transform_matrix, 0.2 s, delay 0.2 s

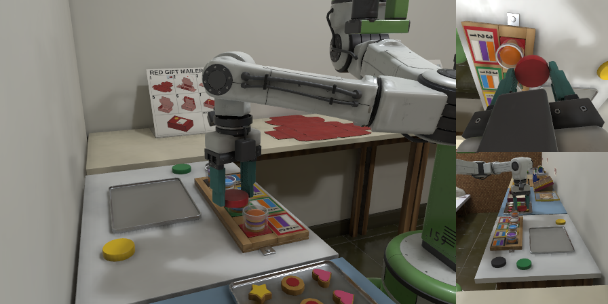R 679 192 96, 1 1 -100, 91 41 1, 57. Base. Camera 811 800 372, -19 -94 -30, -98 20 -1
matrix: -0.411 0.912 0.005 0.679 0.912 0.411 0.005 0.192 0.002 0.007 -1.000 0.096; gripper: 0.057
base: 0.000 0.000 0.000

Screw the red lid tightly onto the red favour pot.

matrix: -0.677 0.736 0.000 0.639 0.736 0.677 0.001 0.196 0.000 0.001 -1.000 0.092; gripper: 0.056
